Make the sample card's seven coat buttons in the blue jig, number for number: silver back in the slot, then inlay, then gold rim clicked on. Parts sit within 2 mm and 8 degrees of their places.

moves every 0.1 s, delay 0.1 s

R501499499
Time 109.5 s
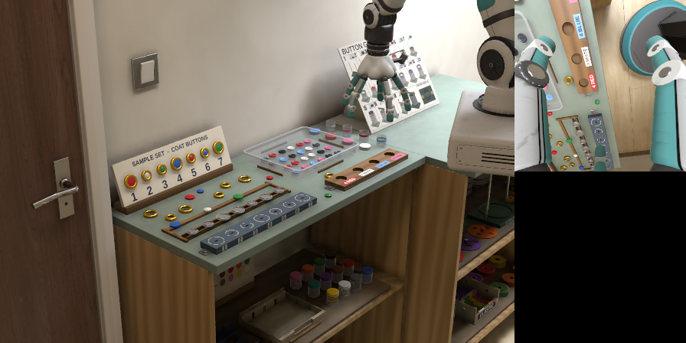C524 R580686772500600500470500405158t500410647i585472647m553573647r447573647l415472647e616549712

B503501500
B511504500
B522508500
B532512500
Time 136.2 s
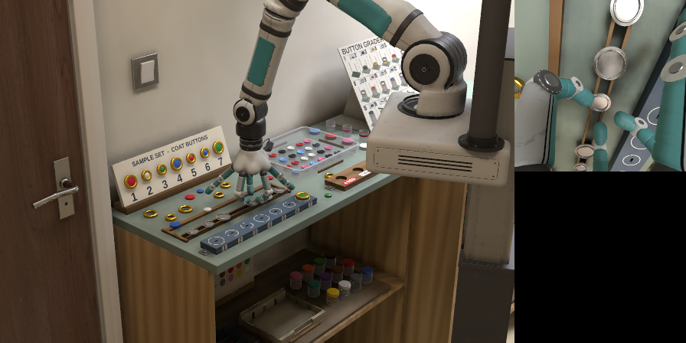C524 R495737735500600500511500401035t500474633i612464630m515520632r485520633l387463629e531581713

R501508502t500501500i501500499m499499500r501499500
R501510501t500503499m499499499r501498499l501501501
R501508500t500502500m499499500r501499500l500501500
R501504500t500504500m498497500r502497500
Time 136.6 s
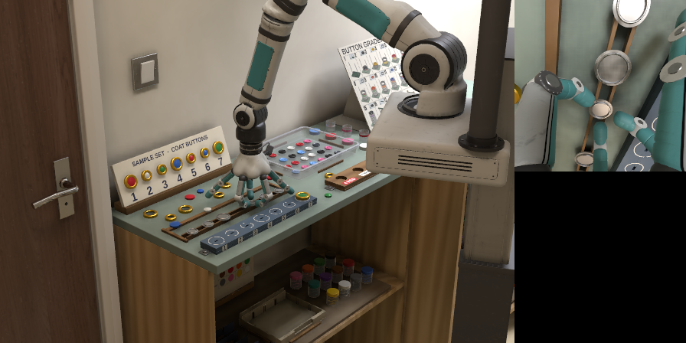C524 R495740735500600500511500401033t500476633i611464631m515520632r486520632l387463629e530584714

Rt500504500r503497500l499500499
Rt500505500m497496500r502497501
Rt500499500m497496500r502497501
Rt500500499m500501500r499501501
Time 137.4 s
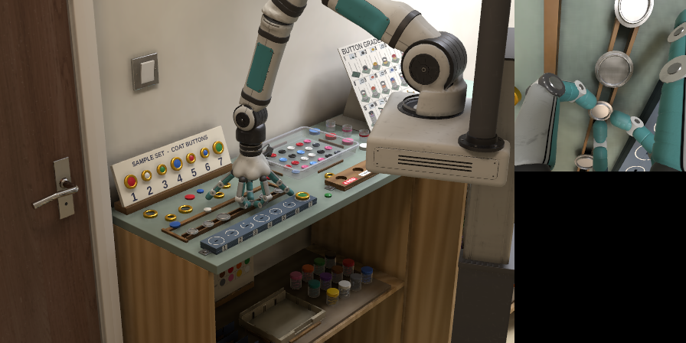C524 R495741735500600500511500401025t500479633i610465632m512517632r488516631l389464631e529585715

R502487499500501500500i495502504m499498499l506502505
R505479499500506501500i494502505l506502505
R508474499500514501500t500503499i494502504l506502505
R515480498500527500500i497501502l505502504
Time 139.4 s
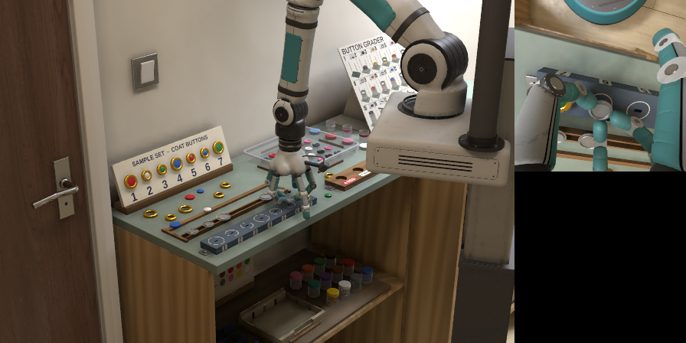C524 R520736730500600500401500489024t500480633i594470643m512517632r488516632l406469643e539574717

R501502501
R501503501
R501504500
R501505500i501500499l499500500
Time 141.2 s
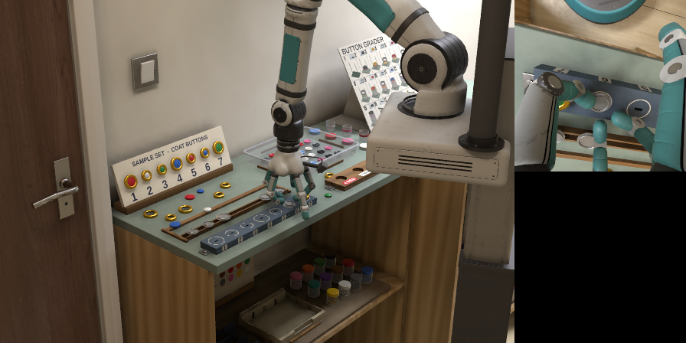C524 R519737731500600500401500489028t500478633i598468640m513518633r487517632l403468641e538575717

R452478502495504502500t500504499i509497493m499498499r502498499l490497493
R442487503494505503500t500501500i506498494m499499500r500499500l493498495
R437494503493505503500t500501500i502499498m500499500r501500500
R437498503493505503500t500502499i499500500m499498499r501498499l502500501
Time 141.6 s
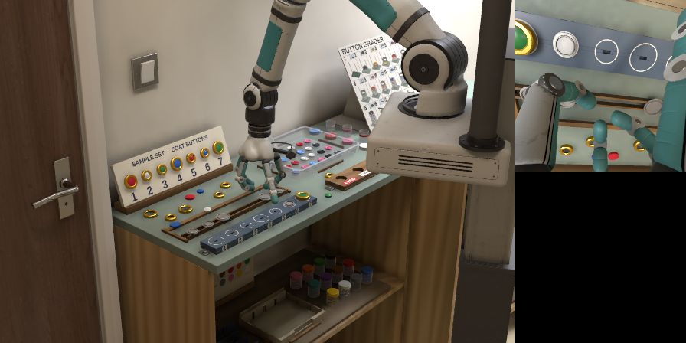C524 R496728732496600492400496496026t500479632i611464631m513518632r488517632l387463629e537573713

R438499503493505503500t500501500i501500499m500499500r500500501l501500500
R438499504493505503500t500500501i501500499l498500498
R438499504493505503500t500499501m500500501l496499496
R440500503493505502500l496499496
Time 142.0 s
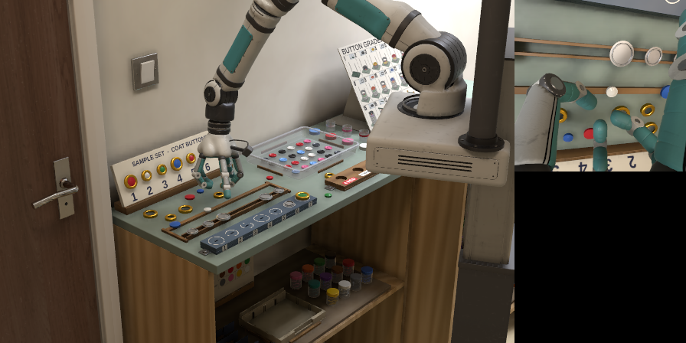C524 R468728733492598482400493504025t500480633i612464630m513517632r488517633l391465632e529584713

R451501503494505502500l496499496
R464504502496503502500
R480506501498502502500
R492507501499501501500
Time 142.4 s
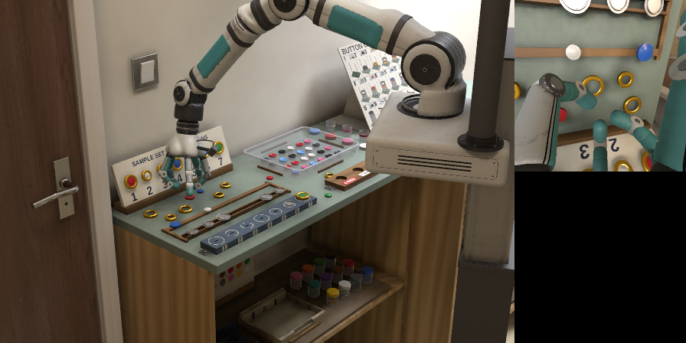C524 R449729733490596475401492510025t500479633i612464629m512517633r488517633l390465632e522598714

R499505501
hold
hold
hold
hold
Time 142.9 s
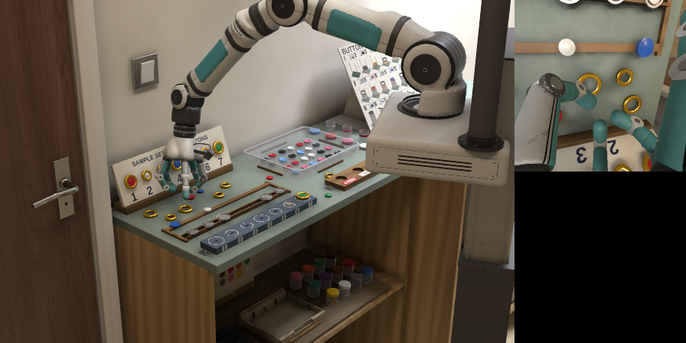C524 R447731733489596475401492511025t500479633i612464629m512517633r488517633l390465632e521601714

hold
R501499501
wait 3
R502503499
R502508499
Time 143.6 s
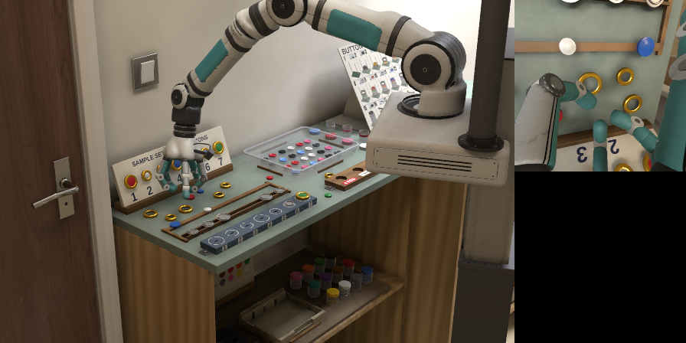C524 R447731734489596475401492511025t500479633i612464629m512517633r488517633l390465632e521602714

R501509499
R501507501
R504503503
R507501507l498499498
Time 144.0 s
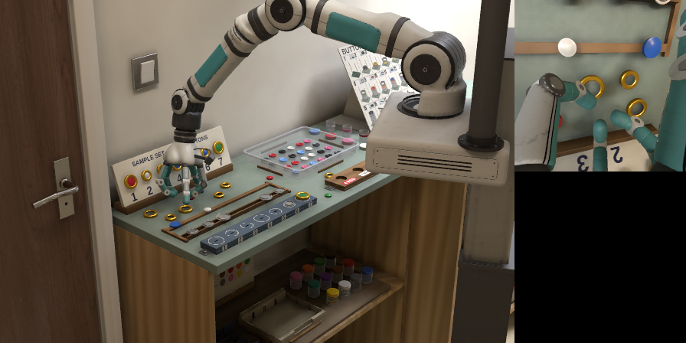C524 R448735734489596475401492511025t500479633i612464629m512517633r488517633l389464631e520604714

R512500513l498499498
R517500518
R519500521l498498497
R519500522l498498497
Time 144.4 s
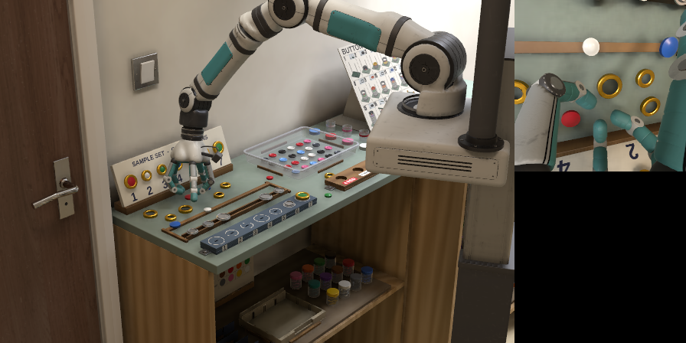C524 R453735740489596476401492511025t500479633i612464629m512517633r488517633l388464630e522603717

R519500521l497499497
R520500520
R523500515
R525499509l495498494
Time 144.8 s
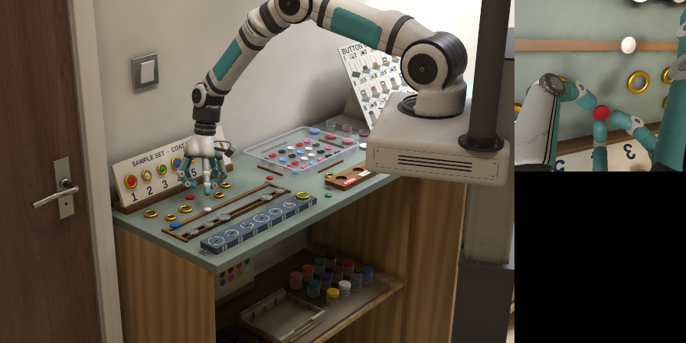C524 R460735748489596476401492511025t500479633i612464629m512517633r488517633l388463630e526602722

R527499503l497499496
R526499500
R520499499l499499499
R513500499l499499499
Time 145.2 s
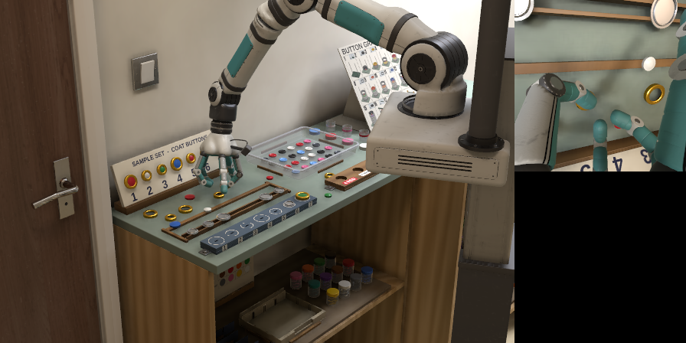C524 R472735750489596475401491511025t500479633i612464629m512517633r488517633l387463629e530597725

R507500500
R503498501500501500500l498499497
R503494506500507498500
R506490512501515495500l501500500
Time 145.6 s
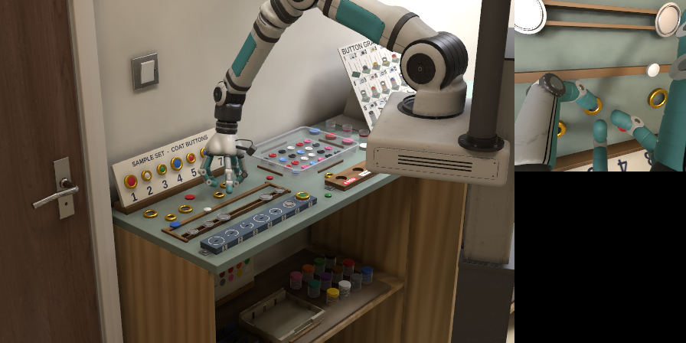C524 R474735750489596476401492513025t500479633i612464629m512517633r488517633l386463628e531595726

R510491521503526492500l501500500
R514494529505536490500l499500499
R515498533506541489500
R515500533507542490500l498500498
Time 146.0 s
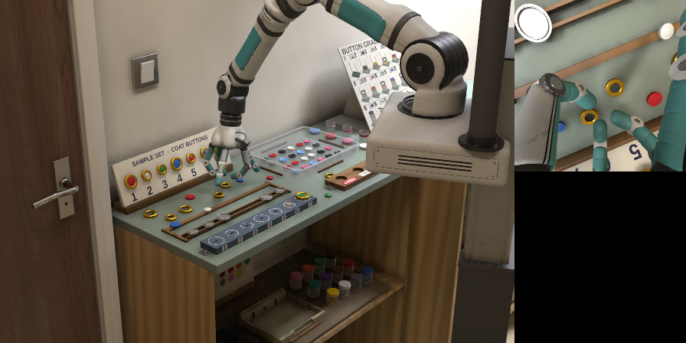C524 R478732759492598483411501546025t500479633i612464629m512517633r488517633l390464632e534593727

R514504532508541492500l497499498
R513510528507537494500
R511516523506530496500l497499497
R507515514504518498500
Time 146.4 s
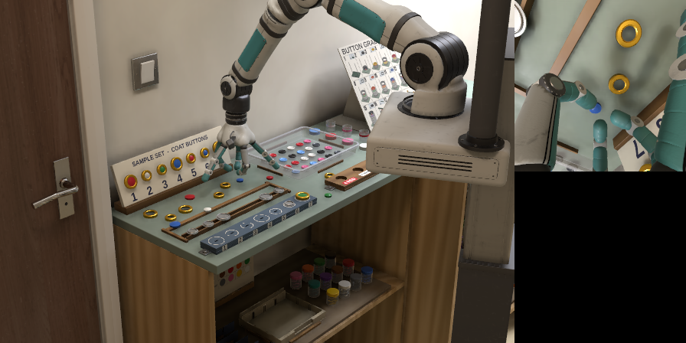C524 R484734773498600496453503588025t500479633i612464629m512517633r488517633l389464631e535595730

R503510505502508499500
R502505500
hold
hold
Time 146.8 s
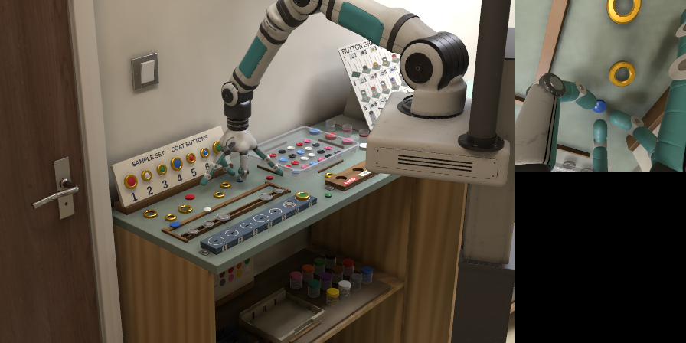C524 R486740777500600499469500595025t500479633i612464629m512517633r488517633l387463629e534599732

hold
hold
hold
R500499499
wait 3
R502501501500503500500
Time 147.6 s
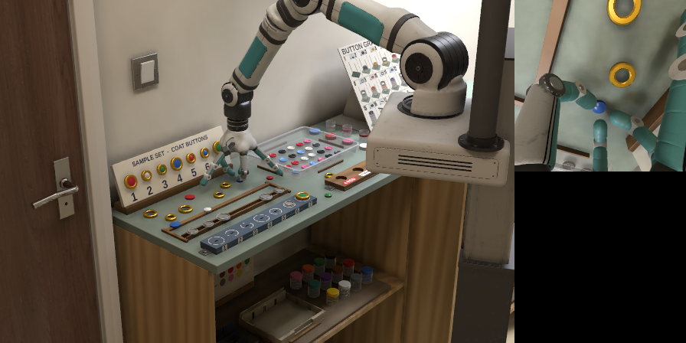C524 R486740777500600500469500595025t500479633i612464629m512517633r488517633l387463629e534599732

R504504503501506500500
R504506503
R502506501t500501500m499499500r501499500
R500505500t500502499i499500501m498498499r501498499l501500501
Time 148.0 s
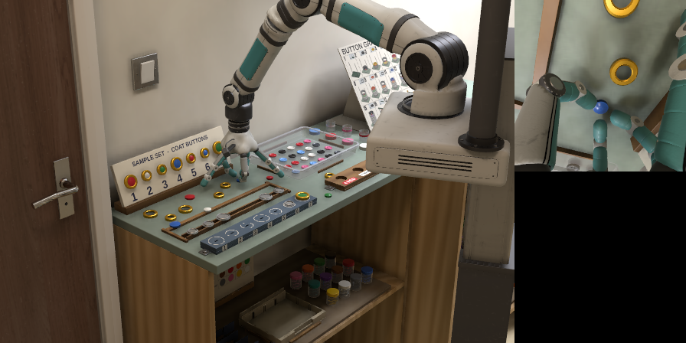C524 R486741778500600500474500596025t500479633i612464629m512517633r488517633l387463629e534601732

R500504500t500501500i501500500m499499500r501499500l499500500
R501502499t500504500m497497500r503497500
Rt500504500m497496500r503496500
Rt500505500m497496500r503496500
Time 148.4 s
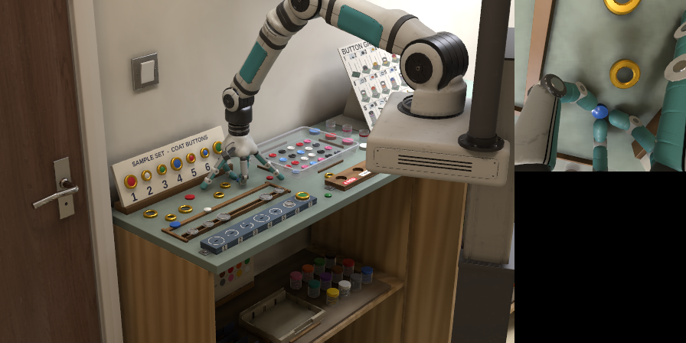C524 R486744778500600500474500596021t500482633i613464629m511515633r489515633l387463629e534602733

Rt500505500m497496500r503496500
Rt500501498i501499499m499499498r501499498l500500499
Rt500503497i498500502m498498497r502497497l502501502
Rt500502497i496501504l504501504
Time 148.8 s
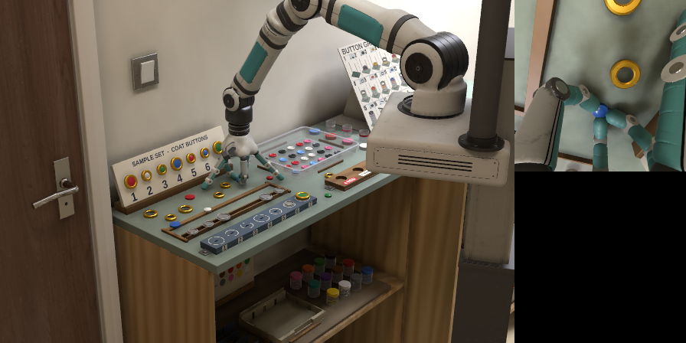C524 R486743778500600501474499596014t500485633i612464630m509512633r491513634l388464630e534602733

R501499499t500504498i494502505m498497498r502496498l505501504
R502494498i493502506l506502505
R504487495500498500500l505502504
R512479484500493500500i498501502l504502503
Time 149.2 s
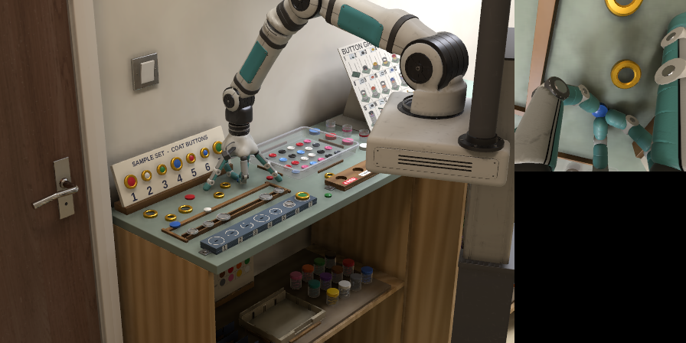C524 R487743778500600500474500596014t500485633i604466637m508512632r491513633l394465636e534601733

R520474472500489500500
R528479460500484500500l503501502
R534488452500480500500i499500500l504501502
R537495448499479500500i499500501r502496497l504501502
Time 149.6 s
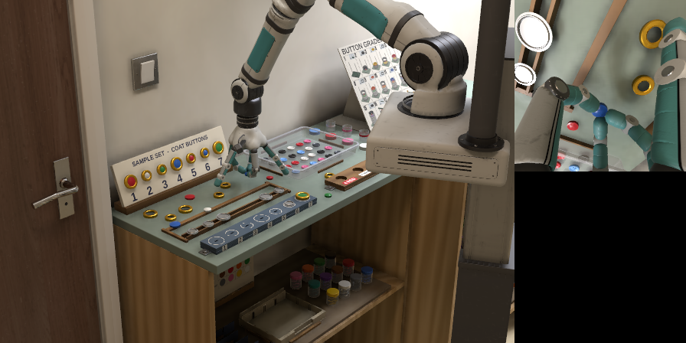C524 R494734767500600501459499591014t500485633i602467638m508512632r491513633l399467639e537587728

R537498448499479499500t500505497i497501502l505501503
R537499448500479499500i495502503l506502503
R536500450500480500500i497501502
R531502458499483500500t500505496i497501502l504501502
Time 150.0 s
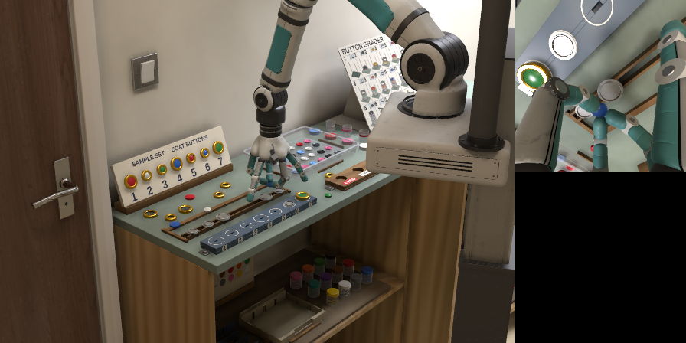C524 R510733745500600501432499574014t500485633i599468640m508512632r491513633l405469642e540576720

R523504469499487500500t500504497i497501502m499498499l503501501
R513506483500493500500i499500500l501500501
R506508493500497499500i501499499r501497498l498499499
R502508498l496499498
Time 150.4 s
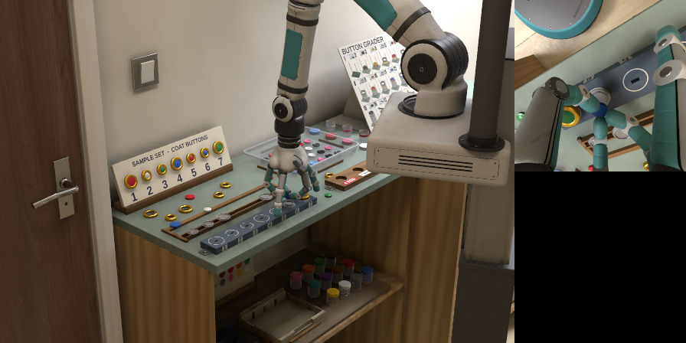C524 R519734731499600500420499559014t500485633i596469642m508512632r491513633l409471644e539573716

R501506500i500500499l496499498
R501504500
R501503500
hold
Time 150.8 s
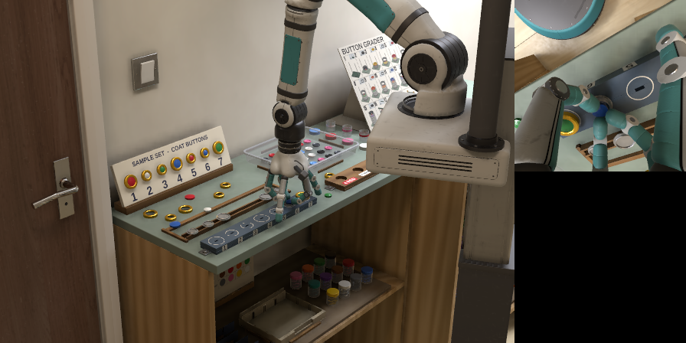C524 R520738730500600500419500558014t500485633i596469642m509512633r491513633l405469642e538575717

hold
hold
hold
R501499500t500502498m499499499r501498498
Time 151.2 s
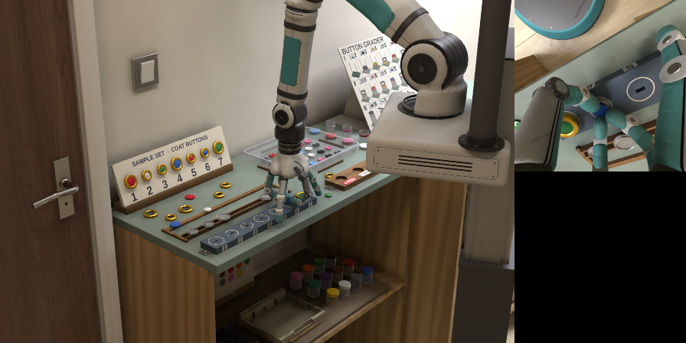C524 R520738730500600500419500558014t500485633i596469641m509512633r491513633l404469642e538576717

Rt500501500m500499500r500499500
R501498500t500499500m500501500r500501500
Rm501501500r499501500
R500494501t500498500
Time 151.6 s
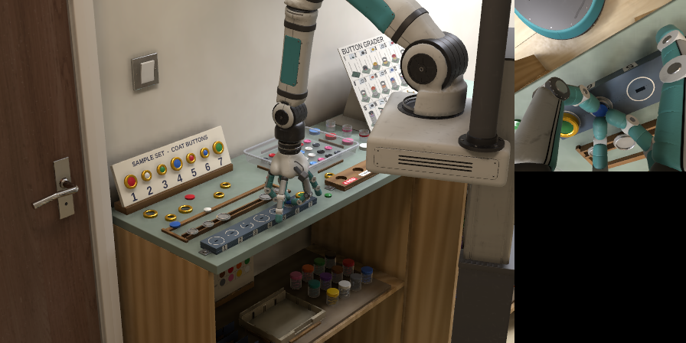C524 R520738730500600500419500558014t500485633i596469641m509512633r491513633l404469642e538576717

R496490504i508498495m501501500r499501500l492497495
R487491513t500496500i512496492m503504500r497503500l488496492
R476495523t500493500i512496491m505506500r496506500l489496492
R464498533t500492500i509497493m505507500r495507500l492498494
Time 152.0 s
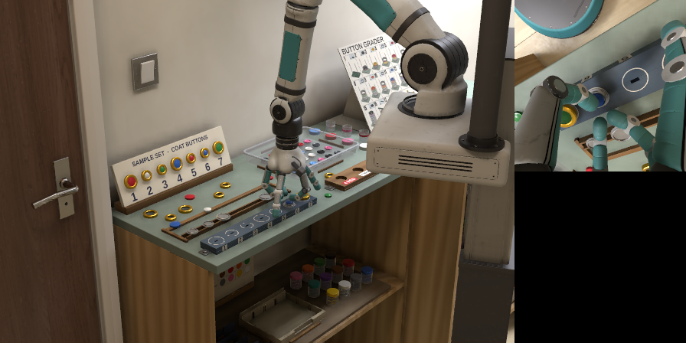C524 R517735733500600500419500558019t500482633i602467637m510514633r490514633l397467638e539574717

R457499539l496499496
R454499542i503499498l496499496
R454499542i502499498l496499496
R454499542l497499497
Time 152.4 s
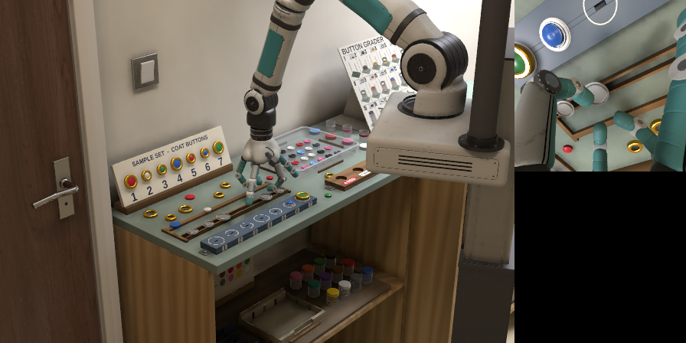C524 R500735749501600500419501558034t500475633i611464630m515520633r485521633l390465632e536581720

R455500540i501500499
R463504533
R472508525
R485509514
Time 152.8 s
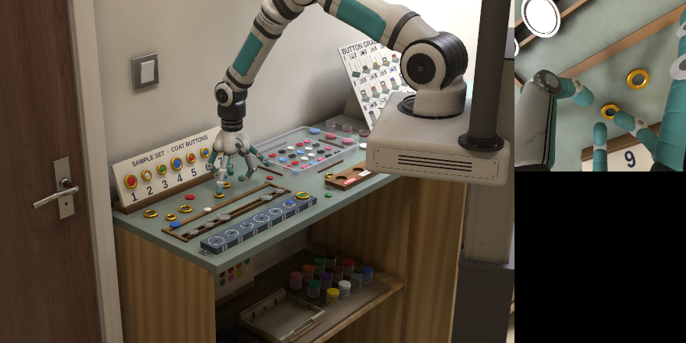C524 R482735764501600500419501558035t500474633i612463629m515520633r485521633l388464629e531594725

R494509506
hold
hold
hold
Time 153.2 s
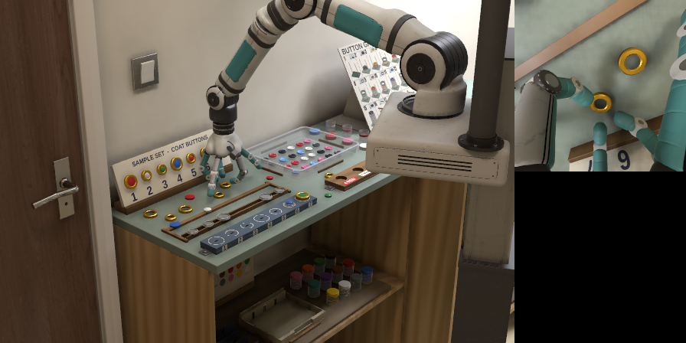C524 R476739769501600500419501558035t500474633i613463629m515521633r485521633l387464629e530601727

hold
R501504499
R501508499t500502500m499499500r501499500
R500509499t500503499i499500501m499498499r501498499l501500501
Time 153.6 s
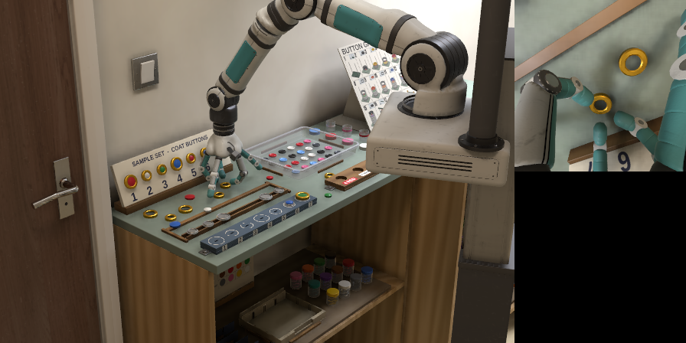C524 R477741769500600500419500558035t500474633i613463629m515521633r485521633l387464629e530601727

R500507500t500502500i500499500m499499500r501499500l500499500
R501505500t500504500i501500500m497497500r503497500
Rt500504500m497496500r503496500
Rt500505500m497496500r503496500
